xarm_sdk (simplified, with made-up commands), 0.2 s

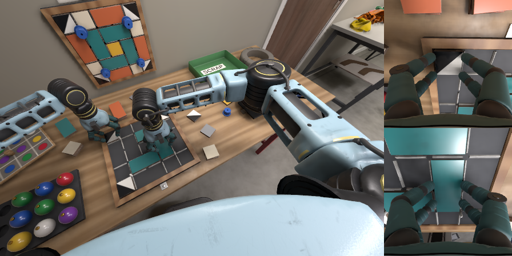R 386 40 42, 0 0 -100, 26 -97 0, 40, tips 19 -29 131, 19 28 131, -19 27 131, -19 -28 131. L 483 245 41, 0 0 -100, 26 -97 0, 40, tips 19 29 131, 19 -28 131, -19 -28 131, -19 28 131. Base. Head -14 57. Camera 122 -16 532, 52 -13 -84, -25 -97 0
right.set_servo_cartesian([386.3, 40.2, 41.7, 179.8, 0.1, 15.0])
right.set_gripper_position(305)
right.move_thumb(18.6, -28.7, 131.1)
right.move_index(18.6, 27.6, 130.6)
right.move_middle(-18.6, 27.5, 130.8)
right.move_ring(-18.6, -27.7, 130.7)
left.set_servo_cartesian([483.2, 245.3, 41.2, -180.0, 0.2, 15.0])
left.set_gripper_position(305)
left.move_thumb(18.5, 28.6, 130.6)
left.move_index(18.6, -27.7, 130.9)
left.move_middle(-18.6, -27.7, 130.9)
left.move_ring(-18.6, 27.6, 130.7)
base.move(0.0, 0.0, 0.0)
head.move(-14.2, 57.3)

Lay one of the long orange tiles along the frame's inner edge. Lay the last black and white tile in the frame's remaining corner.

right.set_servo_cartesian([396.2, 27.7, 74.2, 179.8, 0.2, 16.5])
right.set_gripper_position(331)
right.move_thumb(18.6, -29.7, 131.2)
right.move_index(18.6, 29.4, 130.6)
right.move_middle(-18.6, 29.3, 130.9)
right.move_ring(-18.6, -28.7, 130.7)
left.set_servo_cartesian([492.5, 250.4, 71.3, -180.0, 0.2, 15.0])
left.set_gripper_position(323)
left.move_thumb(18.5, 29.6, 131.4)
left.move_index(18.6, -29.3, 131.7)
left.move_middle(-18.6, -29.3, 131.7)
left.move_ring(-18.6, 29.6, 131.6)
base.move(0.0, -0.1, 0.0)
head.move(-14.1, 57.3)
